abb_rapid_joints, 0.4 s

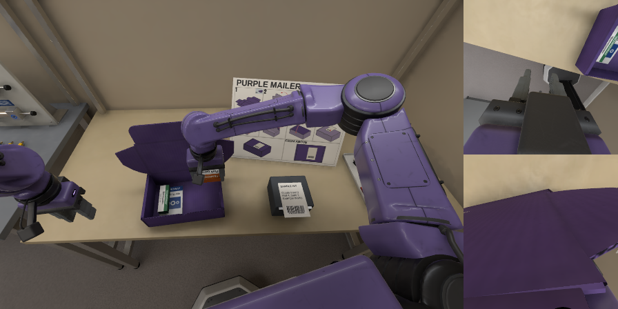R joints 105 24 69 102 -53 -88 108, 455 -42 111, -1 -1 -100, -15 -99 1, 69. L joints 159 8 -7 124 2 -40 0, 417 303 143, 1 0 -100, -14 -99 0, 40. Torso joints 735. Base. Head -16 52. Camera 123 -21 643, 59 -17 -79, -27 -96 0
T_ROB_R: MoveAbsJ [104.9,24.5,69.3,102.3,-53.1,-88.2,108.3], vmax, fine, tool0;
T_ROB_R: g_MoveTo 69.2;
T_ROB_L: MoveAbsJ [159.4,8.2,-7.0,123.5,2.0,-40.4,-0.4], vmax, fine, tool0;
T_ROB_L: g_MoveTo 40.3;
Set_torso [734.5];
Set_base [0.0,0.0,0.0];
Set_head [-15.9,52.0];

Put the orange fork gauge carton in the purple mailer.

T_ROB_R: MoveAbsJ [94.8,14.0,68.0,90.3,-61.7,-82.1,106.2], vmax, fine, tool0;
T_ROB_R: g_MoveTo 59.2;
T_ROB_L: MoveAbsJ [159.0,8.2,-6.9,123.6,1.9,-40.0,-0.4], vmax, fine, tool0;
Set_torso [737.4];
Set_head [-15.8,51.9];
